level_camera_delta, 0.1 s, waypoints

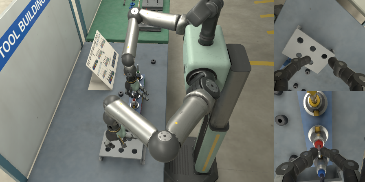R -77 1172 973, 3 100 -2, 99 -3 -11, 2, tips 0 -11 145, 23 87 141, 0 9 146, -23 91 139. L -144 1031 556, -1 100 0, -90 -1 -44, 32, tips 0 26 145, 23 -103 129, 0 -24 146, -23 -102 129. Base. Camera 1346, -4 75 66, 100 5 0

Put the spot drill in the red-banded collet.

R500507500500500500498t500505498i500500500m500492497r500500500 L500500500500500500501t500500500i500500500m500500500r500500500 B500500500
